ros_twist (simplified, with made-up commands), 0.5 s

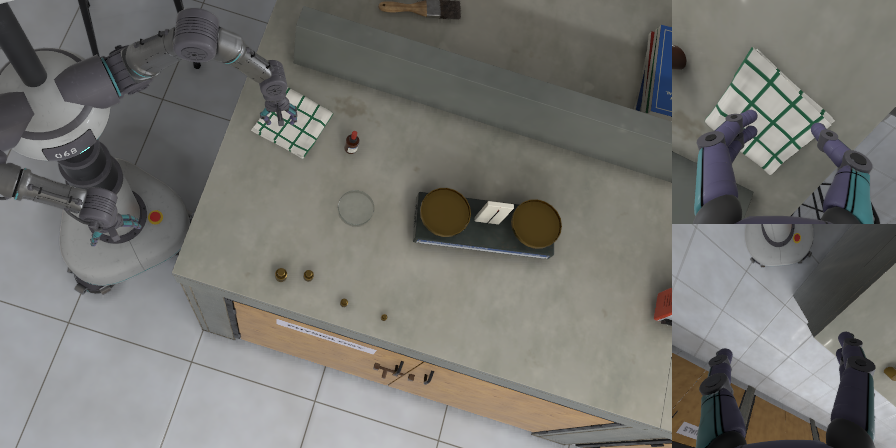R 326 6 1029, 0 0 -100, 0 100 0, 83, tips 0 -50 96, 8 49 97, -8 49 97. L 210 462 937, 17 6 -98, -36 -93 -11, 44, tips 0 28 96, 8 -27 97, -8 -27 97. Camera 897 75 2622, -22 22 -95, 47 88 9

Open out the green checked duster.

right_twist: {linear: {x: 0.000, y: 0.000, z: 0.000}, angular: {x: 0.00, y: 0.00, z: 0.00}}
right_gripper: {position: 0.083}
right_thumb: {thumb_x: 0.000, thumb_y: 0.000, thumb_z: 0.000}
right_index: {index_x: 0.000, index_y: 0.000, index_z: 0.000}
right_middle: {middle_x: 0.000, middle_y: 0.000, middle_z: 0.000}
left_twist: {linear: {x: -0.039, y: -0.047, z: -0.022}, angular: {x: 0.00, y: 0.19, z: -0.67}}
left_gripper: {position: 0.044}
left_thumb: {thumb_x: 0.000, thumb_y: 0.000, thumb_z: 0.000}
left_index: {index_x: 0.000, index_y: 0.000, index_z: 0.000}
left_middle: {middle_x: 0.000, middle_y: 0.000, middle_z: 0.000}
